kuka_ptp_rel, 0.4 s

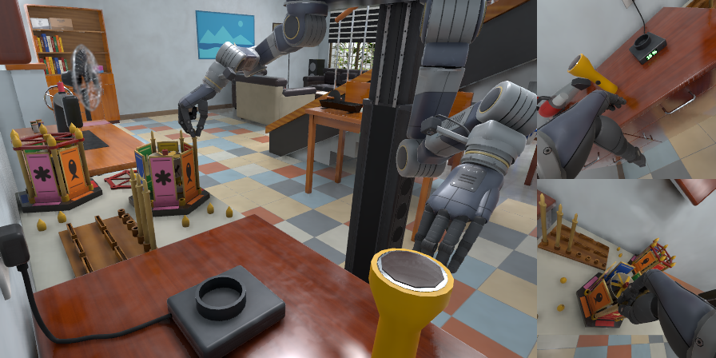R joints 89 69 -103 126 31 -72 63, 408 -316 956, 3 -1 -100, 94 -34 3, 0, tips 15 37 125, 24 51 126, 7 52 125, -10 40 62, -21 40 56. L joints 28 1 22 117 27 -92 -43, 350 379 894, 0 0 -100, -100 0 0, 96, tips 15 12 123, 21 -106 124, 4 -106 125, -13 -107 122, -28 -104 102. Torso joints 622. Base. Camera 829 547 1181, -59 -72 -37, -78 63 1

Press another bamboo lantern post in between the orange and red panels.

R: PTP_REL {A1 0.41, A2 -1.36, A3 -2.00, A4 -0.94, A5 -2.26, A6 1.18, A7 0.11}
